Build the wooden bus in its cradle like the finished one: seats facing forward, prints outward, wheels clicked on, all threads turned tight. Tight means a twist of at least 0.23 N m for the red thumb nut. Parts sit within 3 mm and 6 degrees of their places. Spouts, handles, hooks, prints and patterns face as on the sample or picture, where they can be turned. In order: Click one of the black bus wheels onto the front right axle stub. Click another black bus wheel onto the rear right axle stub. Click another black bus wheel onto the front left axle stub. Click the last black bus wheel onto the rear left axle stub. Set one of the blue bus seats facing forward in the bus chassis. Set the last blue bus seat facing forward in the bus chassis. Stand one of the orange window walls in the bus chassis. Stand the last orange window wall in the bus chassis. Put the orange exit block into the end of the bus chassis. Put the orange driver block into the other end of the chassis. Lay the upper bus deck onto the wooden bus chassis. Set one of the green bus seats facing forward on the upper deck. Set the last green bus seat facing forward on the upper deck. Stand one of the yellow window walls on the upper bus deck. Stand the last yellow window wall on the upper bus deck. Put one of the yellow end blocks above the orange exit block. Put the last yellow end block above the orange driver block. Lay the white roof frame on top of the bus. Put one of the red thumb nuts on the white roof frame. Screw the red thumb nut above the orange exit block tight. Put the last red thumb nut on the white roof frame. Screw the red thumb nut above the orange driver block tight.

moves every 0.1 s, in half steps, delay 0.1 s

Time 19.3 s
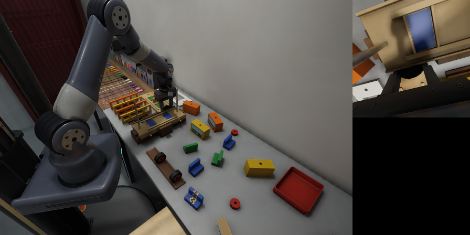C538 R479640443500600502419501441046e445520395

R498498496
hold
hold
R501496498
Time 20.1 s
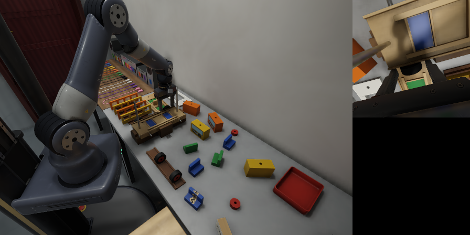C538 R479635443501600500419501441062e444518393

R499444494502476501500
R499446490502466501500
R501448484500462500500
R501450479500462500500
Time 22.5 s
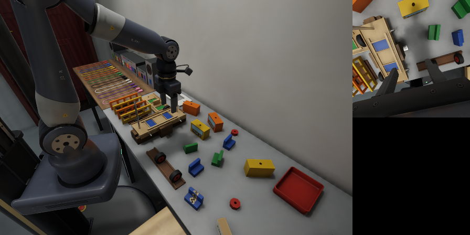C538 R485603395500600502561501421062e426498355

R505508448500464500500
R506508447500462500500
R506510447500462500500
R507512449500464500500
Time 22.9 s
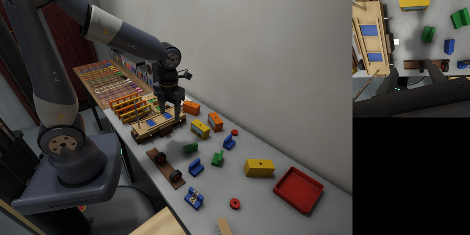C538 R486605383499600502581502441062e425498352

R507514449500462500500
R507514449500462500500
R507516449500462500500
R505516448498462499500
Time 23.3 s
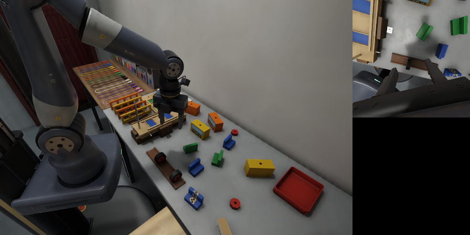C538 R488608371499600502595502469062e426498349

R504518450499464497500
R506520451501464498500
R506522451500462500500
R507522452500462500500
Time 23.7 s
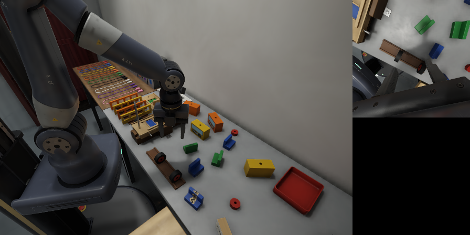C538 R489612362500600502600501493062e427498348

R505524456500462500500
R505526456500462500500
R504530457500462500500
R504532457500462500500
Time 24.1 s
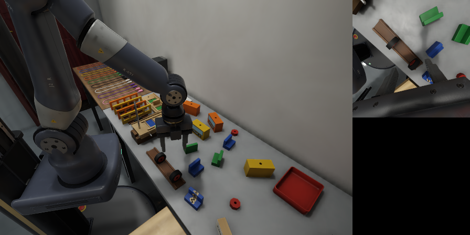C538 R491617352499600502598500522062e432499346

R505536463501464498500
R505538467501464498500
R503540478498466499500
R500536486498472499500
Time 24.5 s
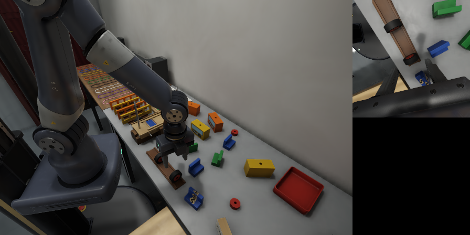C538 R492625344499600503588500548062e439501344

R500522493500482500500
R499506497
hold
hold
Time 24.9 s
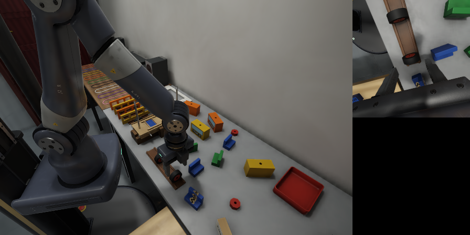C538 R492630342499600502580500560062e444503343

hold
hold
R500516500
R500532500499502497500
R498548499
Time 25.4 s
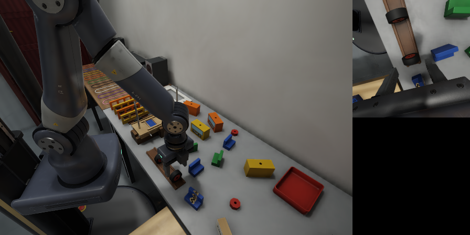C538 R492632342499600502580500560062e445504343

R498554499499500497500
R500548500
R498536499
R498518499
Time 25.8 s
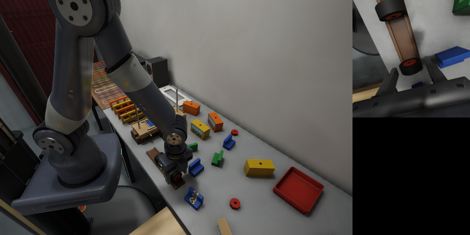C538 R492643342501600501581499559062e454508343

hold
hold
R500500500500500500475
hold
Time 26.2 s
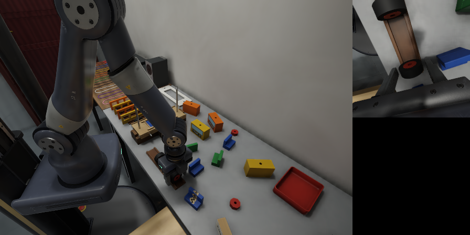C538 R492644342501600501581499559062e457510342

hold
hold
hold
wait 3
R498480499
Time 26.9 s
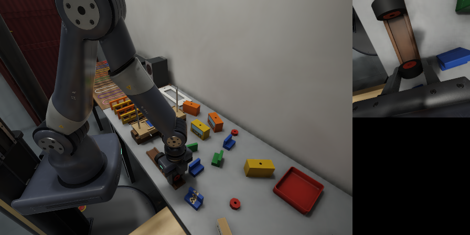C538 R492645342501600501581499559046e457510342

R497462501
R492442512
R486432525
R475432546
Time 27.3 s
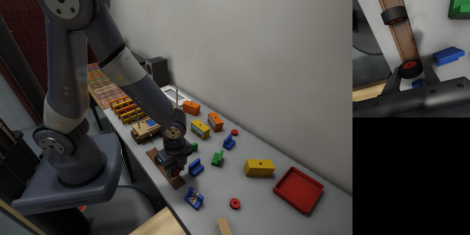C538 R491635344501600501580499559046e450506343

R465444565
R456460579
R454476585
R452494588
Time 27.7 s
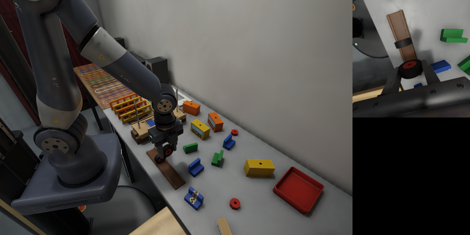C538 R483625358501600501580499559046e434500348

R452508588
R453522586
R457536581
R462550569
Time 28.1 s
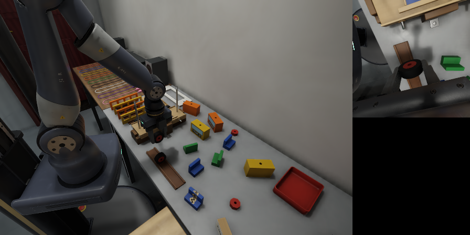C538 R473627377501600501580499559046e430499354

R469556551
R479552532
R489540517
R496522507
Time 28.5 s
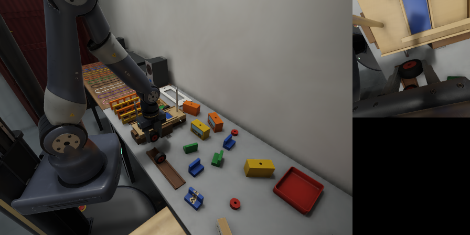C538 R467638387500600501581499559046e437503364

hold
hold
R495498504
R490498508
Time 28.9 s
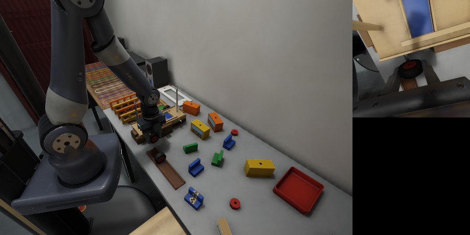C538 R467640388500600502581499559046e440504367

R488500511502500501500
R490500512
R490498512
R490498512
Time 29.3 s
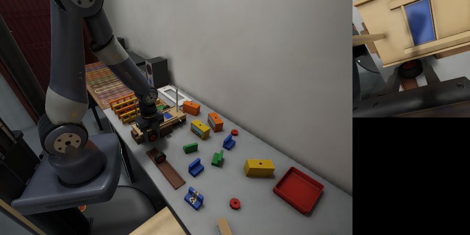C538 R465640390500600502581499559046e439504368

R490500512
R491500511
R494498506
hold
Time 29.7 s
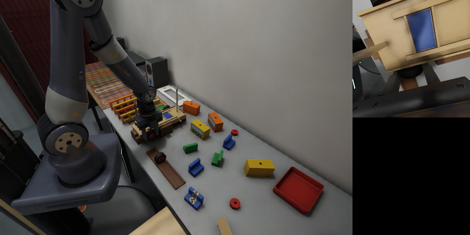C538 R463640393500600502581499559046e438504369

hold
R498498499
R501498496499500502516
hold
R501500498
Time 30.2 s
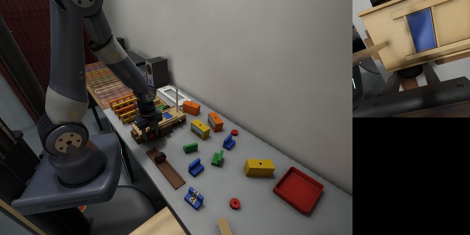C538 R463640392500600501581499559049e438504369

hold
R501496498
R499478497
R499458497
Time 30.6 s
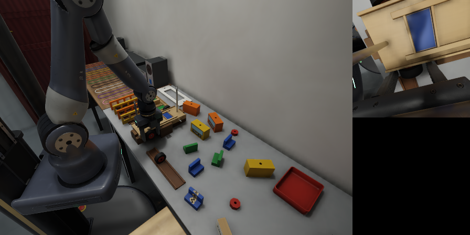C538 R463640392499600501581500559062e438504369

R502440494
R505432484
R516438460
R528452435
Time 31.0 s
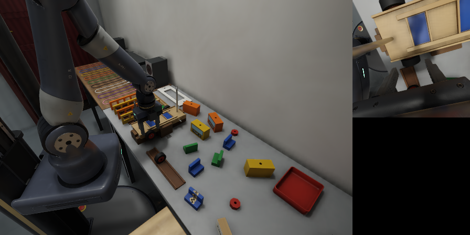C538 R464626390499600502581500559062e426499357

R536472416
R538494408497498501500
R537518410
R530534424
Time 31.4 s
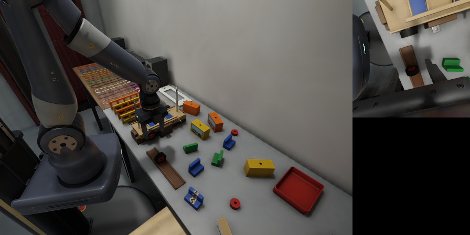C538 R472622372499600501580500559062e426498351

R521542449
R510538473
R504524491
hold
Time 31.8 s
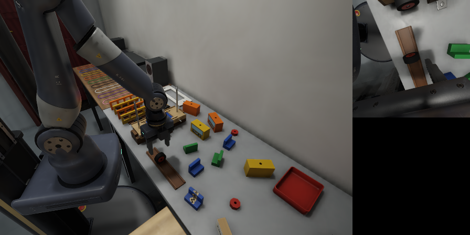C538 R476629363499600501580500560062e433500351

hold
hold
R500514500
R500532500
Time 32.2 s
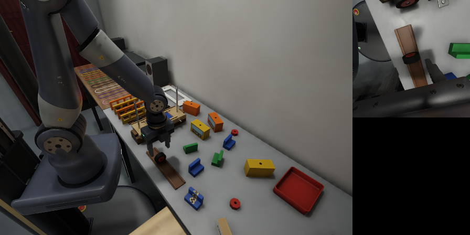C538 R476630363499600500580500559062e434500351

R500548500
R497556501
R497550501
R498536499
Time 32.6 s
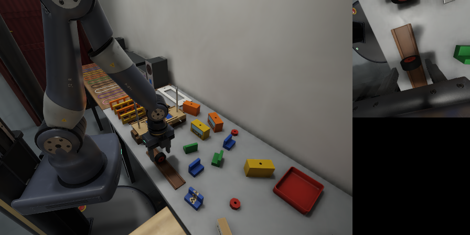C538 R476640363499600500580501559062e445504354

R501518498
hold
hold
R498498499500500500475
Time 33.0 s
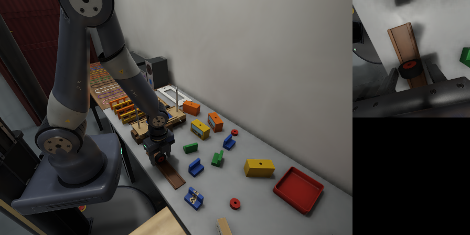C538 R476645363499600500580500559062e450507356

hold
hold
hold
hold
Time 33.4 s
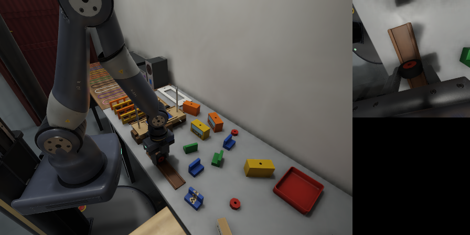C538 R476645363499600500580501559047e450507356

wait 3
R500482500
R502462504
R514450523
R525446545
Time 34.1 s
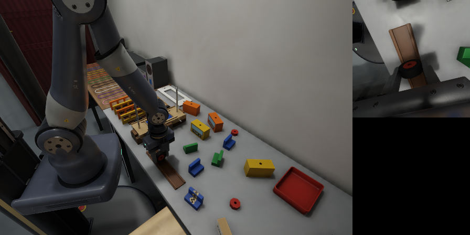C538 R477639364499600500580500559046e443503355

R538452566
R547460581501500498500
R552472589
R551480590
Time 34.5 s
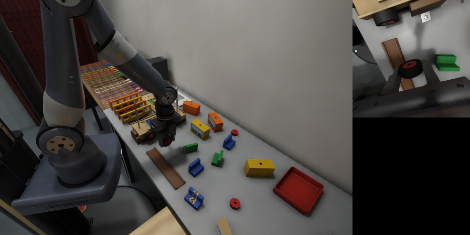C538 R485630380500600500580500559046e441504360

R550488592
R549496594
R545506592503500499500
R540518588
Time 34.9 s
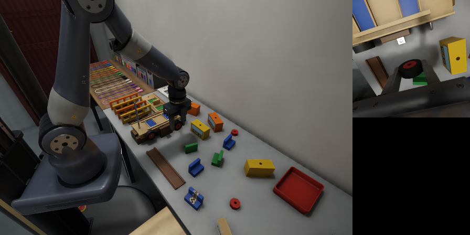C538 R495627398500600500580500560046e447507367

R525532564
R508540539
R502542516
R501540503
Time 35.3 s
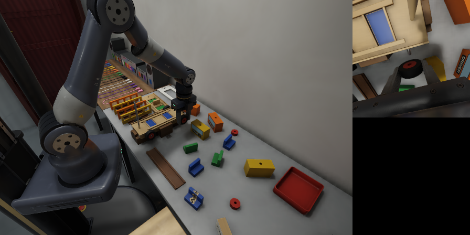C538 R501634412499600501580500560046e454515377

R499524497
hold
hold
hold
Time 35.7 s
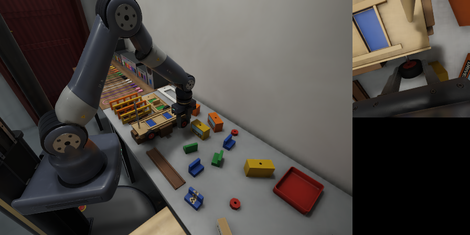C538 R501639413500600501580499559046e457518379

hold
R493498503
R489498510502502501500
R490498512
R491498511
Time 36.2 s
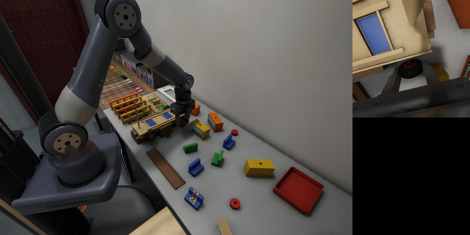C538 R500639415499600502581500559046e456518380

R491498511
R491498511
R491498511
R489498510
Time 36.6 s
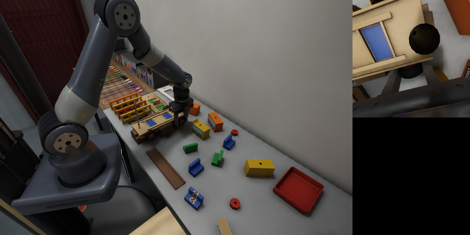C538 R498639418499600502581500559046e455518381

R491498506
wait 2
R497498498
R499498494502502501516
hold
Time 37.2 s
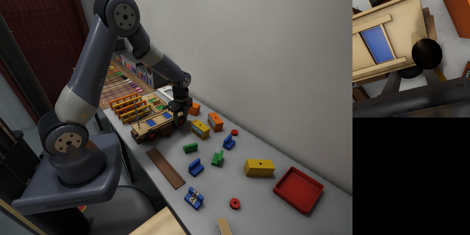C538 R497639418500600501580499559046e455518382

R501498496
hold
R499496497
R498480499
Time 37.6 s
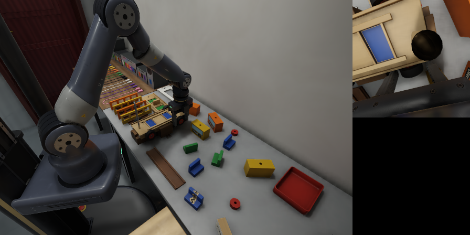C538 R497639418499600502581499559062e455518381

R499462497
R502446497
R509440494500498500500
R530446479500496500500
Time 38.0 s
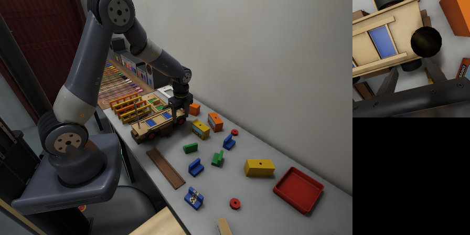C538 R498632417499600502581499559062e452514379

R553456466500494500510
R572470456500494500500
R584480452500492500500
R588490450498492499500
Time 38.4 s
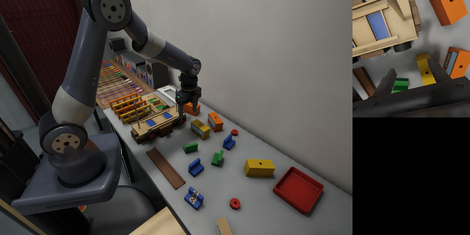C538 R508623411499600502579499562072e453513373

R586496449498492499500
R587500447499492497500
R586504449501492498500
R585510450500494500500
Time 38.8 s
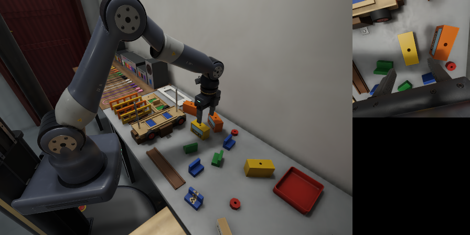C538 R527622401500600501574499567072e463518369

R585518450498494499500
R574526455499492497500
R561530461499494497500
R540532476499496497500
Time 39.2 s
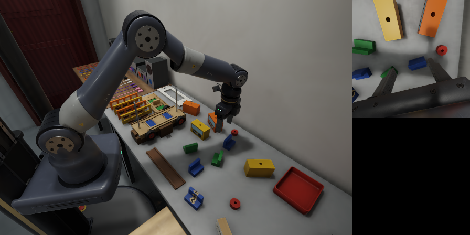C538 R545625390500600501571499571072e475528366

R520528487
R508516495500498500500
R501504498
hold
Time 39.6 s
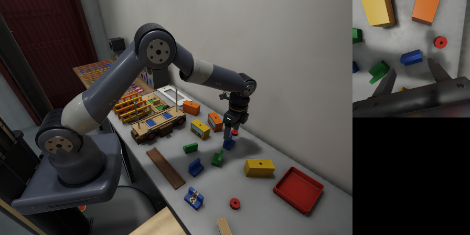C538 R552631387500600501569499572072e480534365

hold
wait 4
R496498499
hold
R498498499
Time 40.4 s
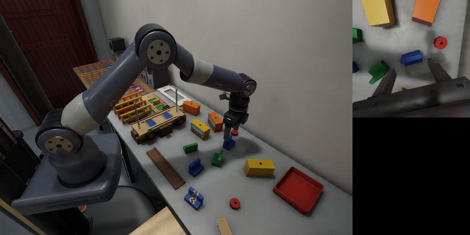C538 R551631387500600501569499573072e480534365

hold
R498508499
R498522499
R500540500
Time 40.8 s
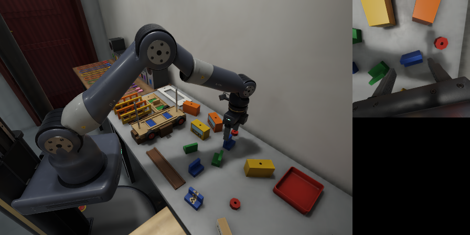C538 R551633387500600501569499573072e480534365

R500554500
R498558499
R498546499
R499528497
